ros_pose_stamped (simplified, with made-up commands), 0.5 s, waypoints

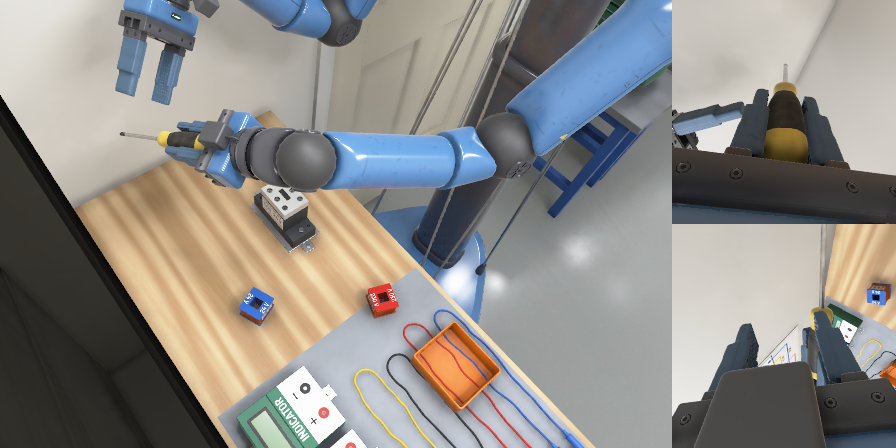R 611 -272 376, 66 35 -66, -70 -2 -71, 56. L 607 -203 324, 27 -87 -41, 86 41 -30, 30. Base. Camera 835 269 911, -43 -32 -85, -71 70 9
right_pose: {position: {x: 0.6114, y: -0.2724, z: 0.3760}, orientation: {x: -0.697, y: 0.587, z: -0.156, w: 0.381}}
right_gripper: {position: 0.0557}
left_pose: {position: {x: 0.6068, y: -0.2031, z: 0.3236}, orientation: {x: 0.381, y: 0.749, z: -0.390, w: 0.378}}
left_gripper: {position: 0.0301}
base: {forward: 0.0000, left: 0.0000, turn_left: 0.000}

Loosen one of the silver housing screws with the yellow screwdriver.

right_pose: {position: {x: 0.6102, y: -0.2738, z: 0.3778}, orientation: {x: -0.697, y: 0.587, z: -0.155, w: 0.380}}
left_pose: {position: {x: 0.5396, y: -0.1911, z: 0.3089}, orientation: {x: 0.768, y: 0.528, z: -0.112, w: 0.345}}
left_gripper: {position: 0.0004}
base: {forward: 0.0000, left: 0.0001, turn_left: 0.000}
